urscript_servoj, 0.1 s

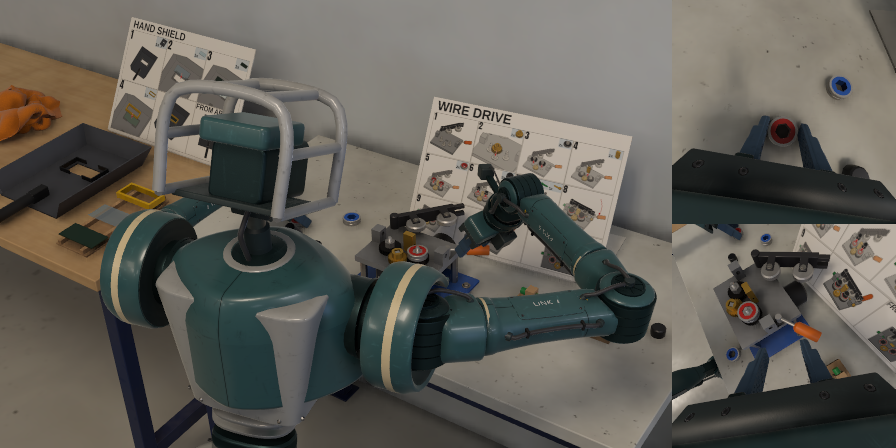R joints 78 56 -76 105 -89 61 -11, 515 -162 155, 31 49 -82, 85 -53 0, 45. L joints 53 37 -49 63 -116 53 -12, 675 287 18, 56 -25 -79, -42 -91 -1, 41. Torso joints 379. Base. Camera -995 -629 1268, 74 37 -56, 41 -91 -6
servoj([1.3621, 0.9703, -1.3319, 1.8364, -1.5615, 1.0607, -0.1880]) # right
rq_move(151) # right
servoj([0.9291, 0.6383, -0.8510, 1.0909, -2.0271, 0.9259, -0.2081]) # left
rq_move(161) # left
set_torso([0.379])
set_base([0.000, 0.000, 0.0000])

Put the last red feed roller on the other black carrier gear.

rq_move(188) # left
set_base([0.000, 0.000, -0.0001])
